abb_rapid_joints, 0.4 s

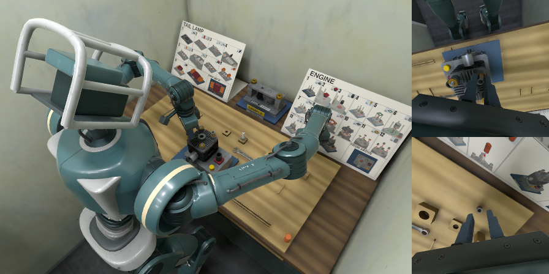R joints 89 30 -114 43 -73 73 -33, 616 -337 70, 1 0 -100, 69 -72 1, 27. L joints 89 18 -82 119 -87 97 -105, 315 10 202, 0 -1 -100, 43 90 0, 14. Torso joints 360. Base. Camera -92 -494 947, 45 46 -77, 66 -75 -7
T_ROB_R: MoveAbsJ [88.6,30.0,-113.5,42.6,-72.8,72.6,-33.5], vmax, fine, tool0;
T_ROB_R: g_MoveTo 27.3;
T_ROB_L: MoveAbsJ [88.8,18.2,-82.0,118.9,-87.5,96.9,-104.7], vmax, fine, tool0;
T_ROB_L: g_MoveTo 13.9;
Set_torso [360.0];
Set_base [0.0,0.0,0.0];

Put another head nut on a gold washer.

T_ROB_R: MoveAbsJ [83.6,27.2,-113.2,37.0,-72.2,70.2,-30.6], vmax, fine, tool0;
T_ROB_L: MoveAbsJ [89.0,18.2,-81.8,118.8,-87.0,97.3,-104.8], vmax, fine, tool0;
T_ROB_L: g_MoveTo 27.5;
Set_base [0.1,-0.1,0.0];
